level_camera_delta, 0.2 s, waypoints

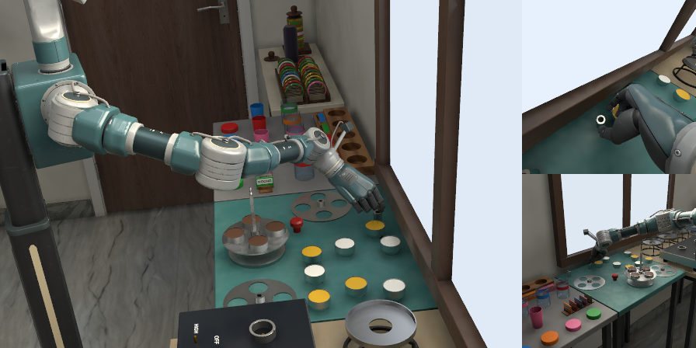R 207 885 1511, 39 88 26, 57 0 -82, 20, tips 15 22 124, 15 71 125, 7 44 74, -10 41 66, -21 39 60. Base. Camera 1745, -4 46 89, 100 9 0

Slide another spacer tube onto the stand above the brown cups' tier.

R506521504500500500497t500503500i500497500m500500499r500500500l500500500 B500500500
